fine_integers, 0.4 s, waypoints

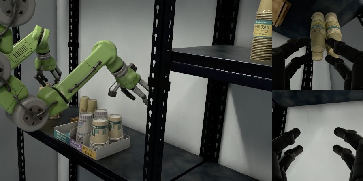R 567 -271 905, 71 -11 -69, 15 99 0, 60, tips 19 -38 147, 18 38 147, -18 38 147, -18 -38 147. L 525 251 867, 37 27 -89, -58 81 0, 30, tips 18 23 146, 18 -23 146, -18 -23 146, -18 23 147. Base. Camera -327 -954 1215, 76 60 -25, 63 -77 5
56658,-27118,90511,1799,23322,-754,5977,1893,-3822,14680,1842,3755,14674,-1842,3759,14651,-1842,-3753,14662,52507,25094,86735,-8210,25486,2028,3014,1842,2308,14635,1842,-2306,14631,-1842,-2270,14637,-1842,2331,14660,0,0,0

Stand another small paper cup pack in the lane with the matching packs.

56700,-27111,90487,1800,23327,-755,6013,1893,-3839,14682,1842,3789,14677,-1842,3793,14655,-1842,-3745,14656,56520,28040,84414,-9109,29315,351,3051,1843,2332,14641,1842,-2344,14591,-1842,-2334,14628,-1842,2357,14619,13,7,1
